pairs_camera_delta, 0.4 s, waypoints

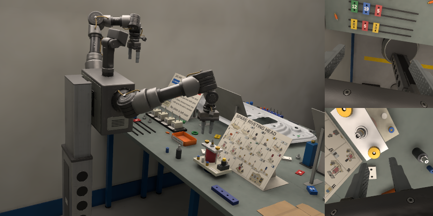R 245 132 2080, -8 94 32, -97 1 -26, 35. L -193 -328 2507, -7 95 32, 47 31 -82, 110. Base. Camera 961, 7 -95 -32

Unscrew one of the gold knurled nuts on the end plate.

R: position x=+6 y=+51 z=+12 rotation rx=-0.5 ry=+4.1 rz=+1.2 grip=-21 | L: position x=+0 y=+0 z=+1 | base forward=+0 left=+0 turn_left=+0.0
